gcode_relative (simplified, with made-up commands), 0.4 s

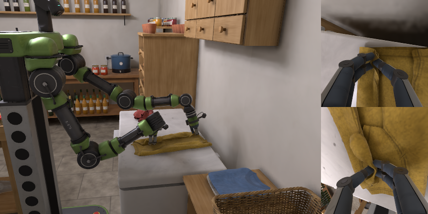R 518 -35 882, 0 36 -93, 5 -93 -36, 0, tips 0 -9 145, 12 5 147, -12 5 147. L 799 50 880, 30 39 -87, 14 -92 -37, 0, tips 0 4 146, 12 -8 147, -12 -7 147. Base. Camera 392 -1189 1484, 14 94 -32, 99 -15 1

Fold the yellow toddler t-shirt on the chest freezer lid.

T1 G91 G1 X0.2 Y-1.4 Z1.9 A-4.5 B-1.5 C-0.2 S37.4
T1 M100 (thumb) 0.0 -39.4 12.2
T1 M100 (index) 0.0 38.2 8.3
T1 M100 (middle) 0.0 38.3 8.3
T2 G91 G1 X0.0 Y-2.7 Z0.4 A-6.0 B-0.7 C0.1 S32.7
T2 M100 (thumb) 0.0 31.7 4.5
T2 M100 (index) 0.0 -23.0 3.0
T2 M100 (middle) 0.0 -22.3 2.7
